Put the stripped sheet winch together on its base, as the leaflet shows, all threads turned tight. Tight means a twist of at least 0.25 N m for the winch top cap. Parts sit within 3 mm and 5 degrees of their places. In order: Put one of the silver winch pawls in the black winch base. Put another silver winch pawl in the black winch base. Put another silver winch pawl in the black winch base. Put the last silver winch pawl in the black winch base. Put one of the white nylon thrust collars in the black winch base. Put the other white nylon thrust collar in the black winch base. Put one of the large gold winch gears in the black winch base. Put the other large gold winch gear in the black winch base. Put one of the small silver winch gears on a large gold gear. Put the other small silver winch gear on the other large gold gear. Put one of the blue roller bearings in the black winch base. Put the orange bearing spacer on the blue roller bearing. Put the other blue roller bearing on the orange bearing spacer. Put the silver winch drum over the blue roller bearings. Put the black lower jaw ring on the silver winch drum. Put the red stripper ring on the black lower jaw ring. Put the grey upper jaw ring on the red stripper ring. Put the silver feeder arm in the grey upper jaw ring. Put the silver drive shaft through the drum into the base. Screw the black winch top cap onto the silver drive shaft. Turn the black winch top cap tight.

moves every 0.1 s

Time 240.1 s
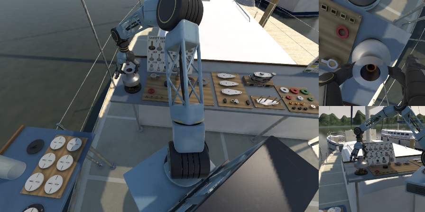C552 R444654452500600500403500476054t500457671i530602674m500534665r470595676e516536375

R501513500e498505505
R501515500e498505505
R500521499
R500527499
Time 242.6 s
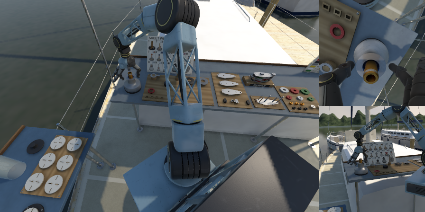C552 R444662452500600501403500476095t500440676i530623659m500558678r470624658e515539378

R503462500i500502498
R511462501499499500500i500502498
R519465503
R532470505500498500500i500503497
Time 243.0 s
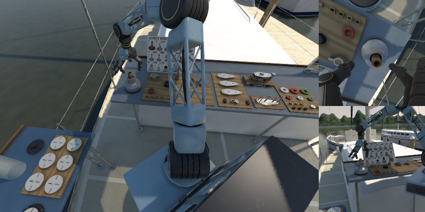C552 R450646453500600500403500474095t500440676i530623659m500558678r470624657e518533372

R544475505500498500500
R553482506499497500500e531489487
R558488508499497500500e533492489
R561495508500497500500
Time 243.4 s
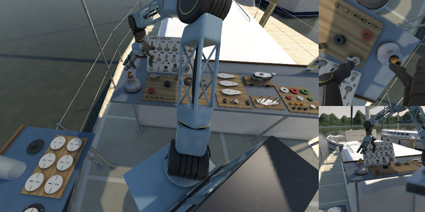C552 R474639455499600500405499470095t500440676i530622659m500558678r470624657e531527366

R562499507500497500500
R561502508499496500500
R560506508499496500500
R560509507500496499500
